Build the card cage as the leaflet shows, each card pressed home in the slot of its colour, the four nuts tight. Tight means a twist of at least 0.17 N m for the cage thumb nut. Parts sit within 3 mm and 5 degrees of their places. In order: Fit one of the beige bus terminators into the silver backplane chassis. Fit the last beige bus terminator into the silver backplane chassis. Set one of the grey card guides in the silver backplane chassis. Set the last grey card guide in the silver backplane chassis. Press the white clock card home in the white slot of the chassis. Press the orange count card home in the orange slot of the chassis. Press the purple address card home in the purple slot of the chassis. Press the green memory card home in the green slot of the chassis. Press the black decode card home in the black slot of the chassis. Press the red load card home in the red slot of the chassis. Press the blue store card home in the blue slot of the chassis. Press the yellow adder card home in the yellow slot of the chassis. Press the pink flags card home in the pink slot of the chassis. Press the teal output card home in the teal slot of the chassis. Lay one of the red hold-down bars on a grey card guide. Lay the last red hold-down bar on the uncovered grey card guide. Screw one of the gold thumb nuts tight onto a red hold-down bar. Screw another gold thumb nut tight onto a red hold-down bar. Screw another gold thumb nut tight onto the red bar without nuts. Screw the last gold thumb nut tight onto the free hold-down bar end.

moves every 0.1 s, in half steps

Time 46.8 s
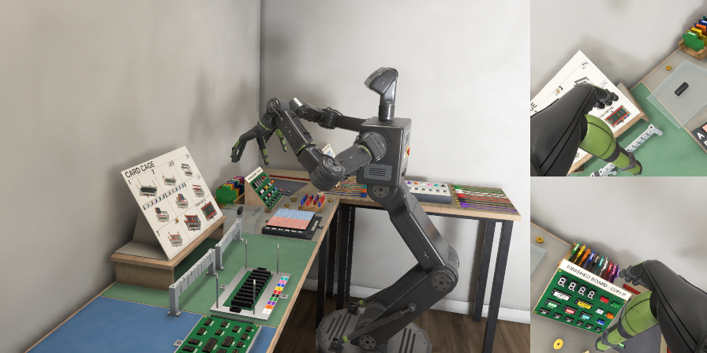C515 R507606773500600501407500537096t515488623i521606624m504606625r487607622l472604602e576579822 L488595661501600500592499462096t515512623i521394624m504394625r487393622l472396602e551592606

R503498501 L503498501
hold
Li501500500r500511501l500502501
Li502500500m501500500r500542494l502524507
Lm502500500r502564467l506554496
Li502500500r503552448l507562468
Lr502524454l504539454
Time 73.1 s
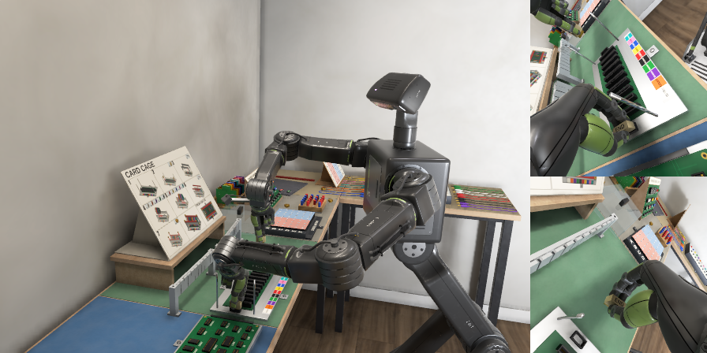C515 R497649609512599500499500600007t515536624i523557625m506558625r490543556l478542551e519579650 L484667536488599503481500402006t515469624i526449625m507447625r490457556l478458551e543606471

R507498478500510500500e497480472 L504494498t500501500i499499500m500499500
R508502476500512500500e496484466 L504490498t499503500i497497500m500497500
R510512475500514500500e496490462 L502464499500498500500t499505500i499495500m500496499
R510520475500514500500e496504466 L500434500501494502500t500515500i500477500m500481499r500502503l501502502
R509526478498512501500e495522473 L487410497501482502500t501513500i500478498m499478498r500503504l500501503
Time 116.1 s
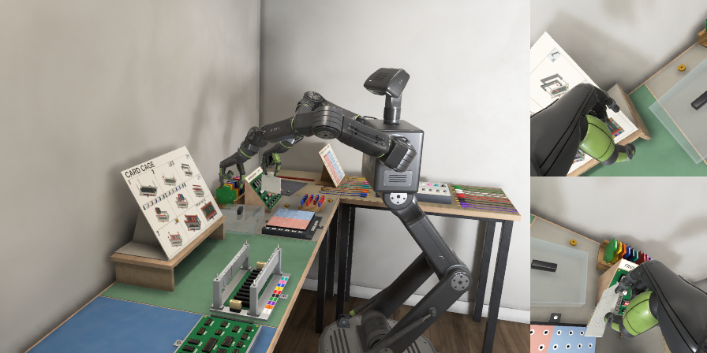C515 R504624731500600500418500558021t515522624i516570625m507545563r490543556l478541551e551555786 L468621669498600501596503472038t515490624i515416625m506457574r491460566l479461560e550553614

L498496496498492501500e494506505
Le497502504
L503498501500500500500
hold
hold
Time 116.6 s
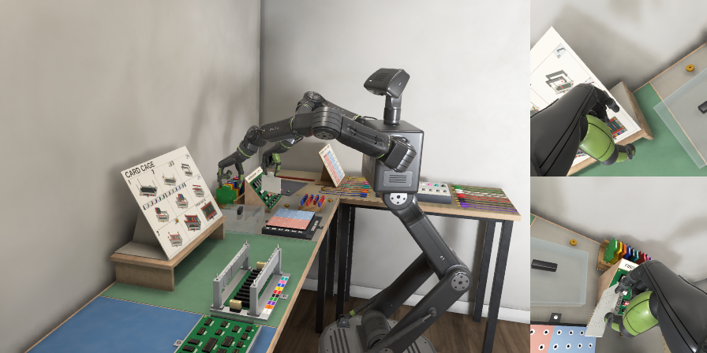C515 R504624731500600500418500558021t515522624i516570625m507545563r490543556l478541551e551555786 L467621669498600501597502475038t515490624i515416625m506457574r491460566l479461560e550553615

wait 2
R503500501 L504498500
Rt505536486 L505498502
hold
R503498501
hold
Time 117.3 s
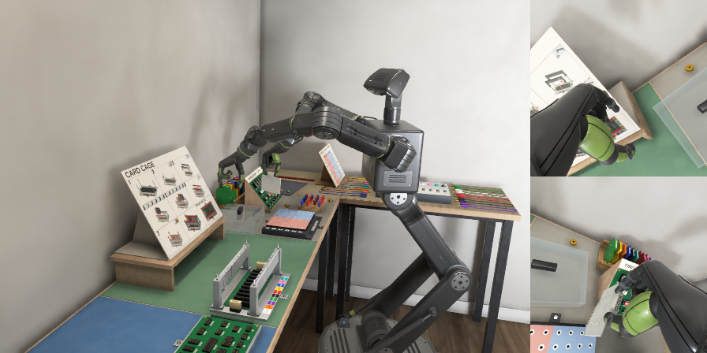C515 R504624731500600500418500558021t516522624i516570625m507545563r490543556l478541551e551555786 L467621669498600501597502475038t515490624i515416625m506457574r491460566l479461560e550553615

hold
B500499496
B502497486
B504495472
B505492458
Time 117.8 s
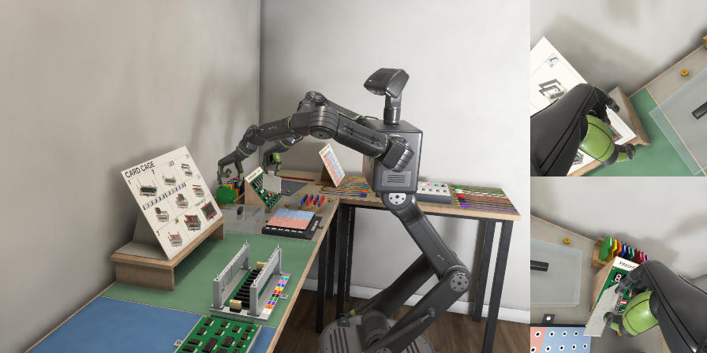C515 R505624737500600501421499561021t517522624i516570625m507545563r490543556l478541551e554555790 L466621676498600501596503471038t515490624i515416625m506457574r491460566l479461560e545553619

B506489445
B508486437
B508485431
B508485428
B508486430
